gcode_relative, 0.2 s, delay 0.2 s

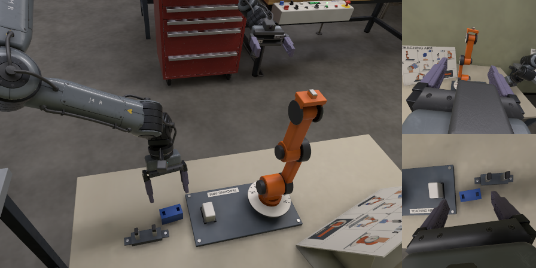R 423 -257 842, 37 -23 -90, -54 -84 0, 94. L 467 181 1135, 68 -73 0, -73 -68 0, 94. Base. Camera 748 -575 1558, -40 57 -72, 79 61 5

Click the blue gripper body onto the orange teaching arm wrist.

T1 G91 G1 X0.1 Y-0.3 Z-18.1
T2 G91 G1 X-0.2 Y-0.1 Z-17.9
